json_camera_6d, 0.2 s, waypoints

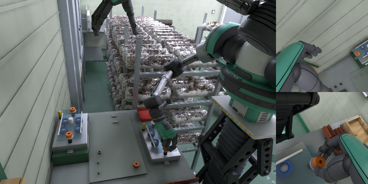R 136 252 871, -7 87 48, 68 39 -62, 19, tips 14 30 124, 24 64 125, 6 64 125, -10 40 61, -21 40 55. L -65 -185 559, -6 87 48, 97 -5 22, 96, tips 15 12 123, 21 -106 124, 4 -106 125, -13 -107 122, -28 -104 102. Base. Camera 720, 6 -87 -48
{"right": {"position": [0.136, 0.252, 0.871], "rotation": [0.727, -0.288, 0.623, 0.683, 0.390, -0.617], "gripper": 0.019, "thumb": [0.014, 0.030, 0.124], "index": [0.024, 0.064, 0.125], "middle": [0.006, 0.064, 0.125], "ring": [-0.010, 0.040, 0.061], "little": [-0.021, 0.040, 0.055]}, "left": {"position": [-0.065, -0.185, 0.559], "rotation": [-0.219, -0.484, 0.847, 0.974, -0.055, 0.221], "gripper": 0.096, "thumb": [0.015, 0.012, 0.123], "index": [0.021, -0.106, 0.124], "middle": [0.004, -0.106, 0.125], "ring": [-0.013, -0.107, 0.122], "little": [-0.028, -0.104, 0.102]}, "base": [0.000, 0.000, 0.000]}

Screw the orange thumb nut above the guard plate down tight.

{"right": {"position": [0.136, 0.253, 0.870], "rotation": [0.986, 0.132, -0.107, -0.157, 0.466, -0.871], "gripper": 0.004, "thumb": [0.018, 0.045, 0.120], "index": [0.023, 0.058, 0.123], "middle": [0.005, 0.058, 0.123], "ring": [-0.010, 0.041, 0.057], "little": [-0.021, 0.041, 0.052]}, "left": {"position": [-0.065, -0.184, 0.558], "rotation": [-0.219, -0.485, 0.847, 0.974, -0.053, 0.222], "gripper": 0.096, "thumb": [0.015, 0.012, 0.123], "index": [0.021, -0.106, 0.124], "middle": [0.004, -0.106, 0.125], "ring": [-0.013, -0.107, 0.122], "little": [-0.028, -0.104, 0.102]}, "base": [0.001, 0.000, 0.000]}
